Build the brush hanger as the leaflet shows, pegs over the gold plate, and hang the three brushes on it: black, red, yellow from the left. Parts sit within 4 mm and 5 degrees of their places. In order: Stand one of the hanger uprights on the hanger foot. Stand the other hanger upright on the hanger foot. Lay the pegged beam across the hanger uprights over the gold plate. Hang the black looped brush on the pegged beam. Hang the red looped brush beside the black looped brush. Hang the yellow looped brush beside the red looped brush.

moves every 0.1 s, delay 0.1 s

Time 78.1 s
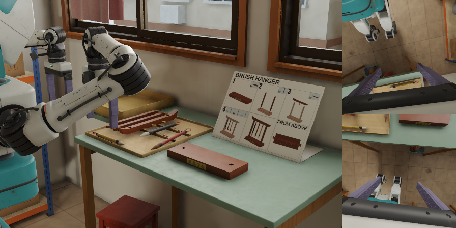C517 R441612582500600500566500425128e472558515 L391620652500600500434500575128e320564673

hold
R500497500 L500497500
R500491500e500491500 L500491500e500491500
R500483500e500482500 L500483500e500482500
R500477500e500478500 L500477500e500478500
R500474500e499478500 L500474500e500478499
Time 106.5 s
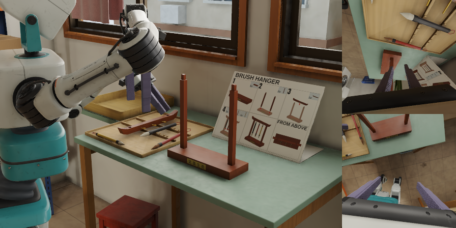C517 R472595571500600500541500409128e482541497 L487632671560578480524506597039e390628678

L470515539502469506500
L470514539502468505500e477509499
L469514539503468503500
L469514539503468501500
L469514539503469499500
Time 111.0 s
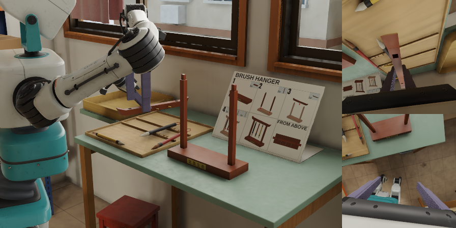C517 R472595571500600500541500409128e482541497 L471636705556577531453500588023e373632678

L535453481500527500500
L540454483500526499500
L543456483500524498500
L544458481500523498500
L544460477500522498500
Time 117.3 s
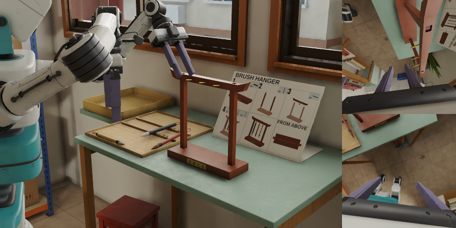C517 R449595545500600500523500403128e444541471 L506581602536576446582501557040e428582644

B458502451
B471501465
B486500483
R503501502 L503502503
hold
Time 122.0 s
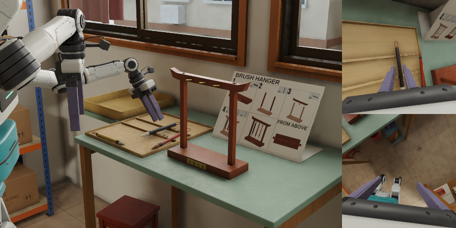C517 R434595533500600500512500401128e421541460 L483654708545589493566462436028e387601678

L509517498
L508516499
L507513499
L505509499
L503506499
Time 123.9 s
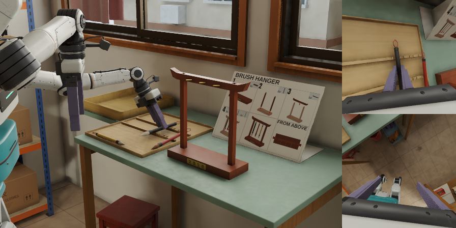C517 R434595533500600500512500401128e421541460 L487661707545589493566462436014e392602674

L497477487502501496500
L494476478502502493500
L494477471503503491500e462506518
L493478465504504490500
L493479457506505487500
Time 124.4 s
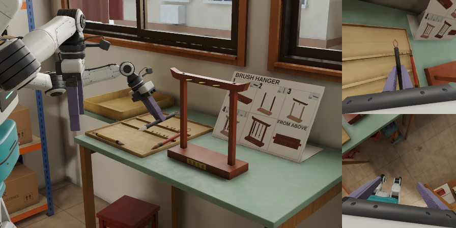C517 R434595533500600500512500401128e421541460 L485648695556583497558458430014e374605683

L493478451507505485500
L493476445509506482500
L495474441511506480500
L498474439512506479500
L502474440513505479500
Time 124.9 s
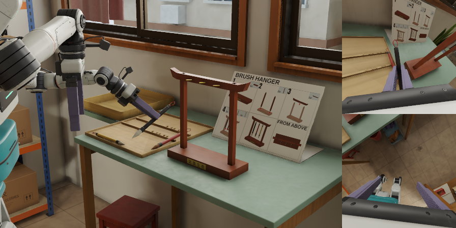C517 R434595533500600500512500401128e421541460 L482635665581558505536458417014e358605687

L506473444515504478500
L510473448516502477500e512547473
L514473453517501477500e516551464
L517475458518500477500e518547460
L521477463518498477500
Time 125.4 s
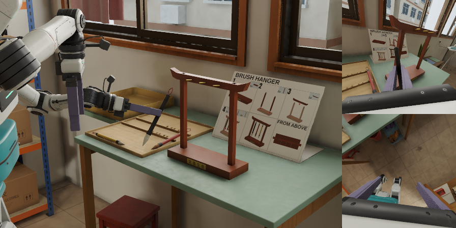C517 R434595533500600500512500401128e421541460 L488621637597518514518476405014e365628672

L524478467517497478500
L527481473516496480500
L528484480515496482500
L525489489512497486500
L521493497508498491500
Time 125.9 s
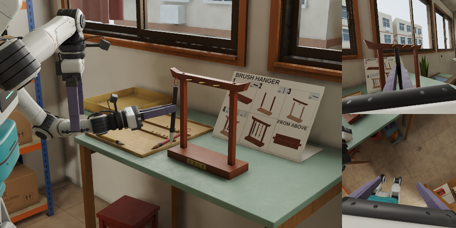C517 R434595533500600500512500401128e421541460 L503612624596479521520497402014e377640651

L514497503504499496500
L507499505
L503500504
L502500502500500500500
hold
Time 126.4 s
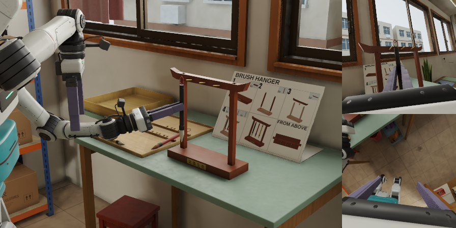C517 R434595533500600500512500401128e421541460 L507611625595474520521500402014e380640649

hold
hold
L501500502
L503500504
L505500507501500500500
L507500509
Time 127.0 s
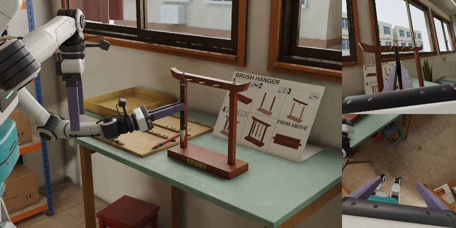C517 R434595533500600500512500401128e421541460 L508611627594474520521500402014e380639650

L509501511
L509503511
L508504509
L507504506
L505505504
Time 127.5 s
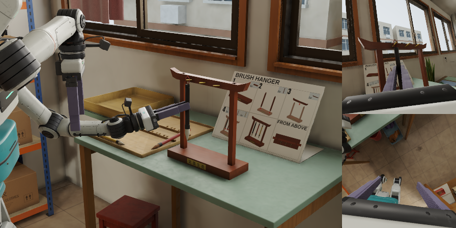C517 R434595533500600500512500401128e421541460 L513612632594474520521501402014e382638651

L502505502
L500504501
hold
L500501500
hold
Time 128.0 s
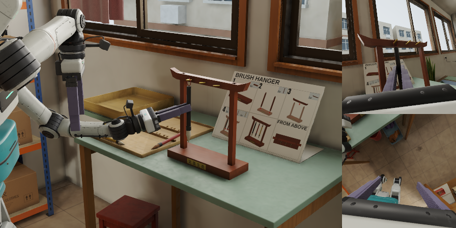C517 R434595533500600500512500401128e421541460 L514614633595474520521500402014e382638651

hold
L500500500500500500517
hold
hold
hold
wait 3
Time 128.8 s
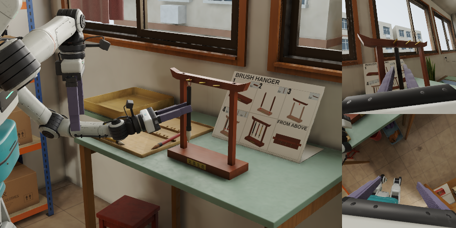C517 R434595533500600500512500401128e421541460 L514614633595474520521500402031e382638651

L497501499
L493502498
L486504499500500501500
L481506500499500502497
L476509506497498505500
L474512514495496508500
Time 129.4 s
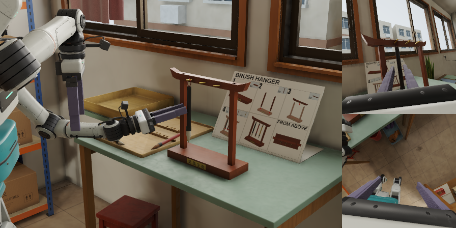C517 R434595533500600500512500401128e421541460 L508616632595476520521500402031e377639652

L475515523493495513500
L478517531491493518500
L481518534489492520500
L485519536488492521500
L489520535488491522497
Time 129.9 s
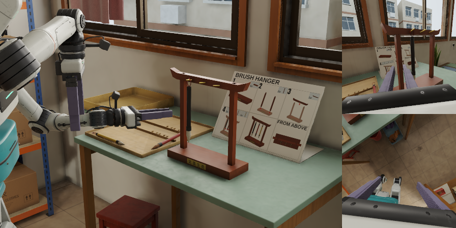C517 R434595533500600500512500401128e421541460 L494625647594510533534492406028e368634664

L492520534489490523500
L497519532489490523500
L500519532489489522500
L504519530489489522500
L508518528489489522500
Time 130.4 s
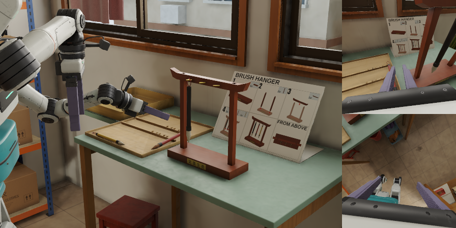C517 R434595533500600500512500401128e421541460 L491636666573554542555491417025e381626667

L512519525490489520500
L513520522492490517500
L512519517494492513500
L510516512496494509500
L506513507498497505500
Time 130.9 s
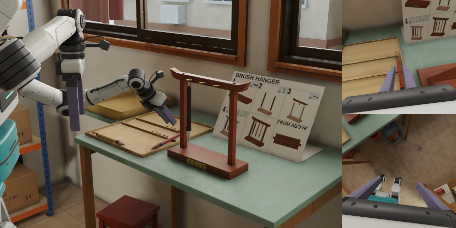C517 R434595533500600500512500401128e421541460 L497646678543580541571499429025e399617659

L503509504499499502500
L501505502
L501502501
hold
hold
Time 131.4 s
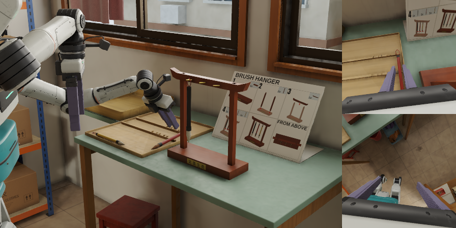C517 R434595533500600500512500401128e421541460 L499650679539582541572500430025e400616658

hold
L501504502
L503507504
L505512506
L507514507
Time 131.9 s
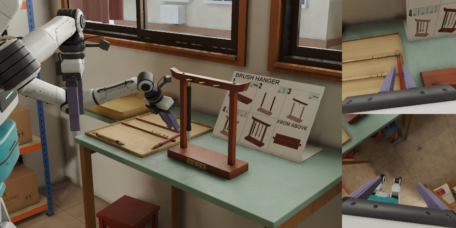C517 R434595533500600500512500401128e421541460 L500653681539582541572500431025e401616658

L507516507
L507515507
L507514506
L506512506
L504509505
